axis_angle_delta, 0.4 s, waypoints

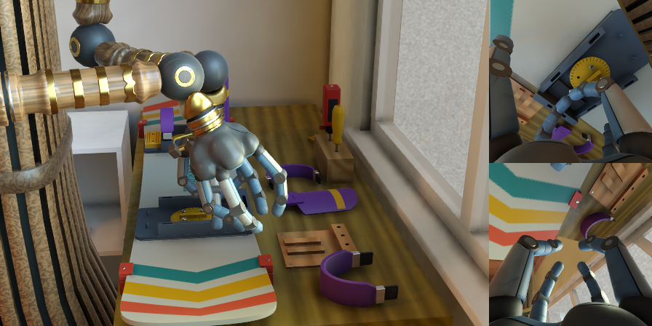R 374 -319 187, 46 -12 -88, 86 -21 47, 51, tips 0 -35 179, 35 0 179, 0 35 179, -35 0 179. L 302 -74 107, 1 0 -100, -100 -2 -1, 3, tips 0 11 163, 131 0 169, 0 -12 163, -132 0 169. Base. Camera 264 -1424 743, 7 92 -38, 100 -8 -1

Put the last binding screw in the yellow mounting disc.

right gripper: 5.1; thumb: 0.0 0.0 0.0; index: 0.0 0.0 0.0; middle: 0.0 0.0 0.0; ring: 0.0 0.0 0.0
left position: -2.4 0.1 -2.2; rotation: 0.16 0.71 -0.69 0.7; gripper: 0.0; thumb: 0.0 -0.1 -0.2; index: 0.0 0.0 0.0; middle: 0.0 0.3 -0.3; ring: -0.1 0.0 -0.1
base: 0.0 0.0 0.0
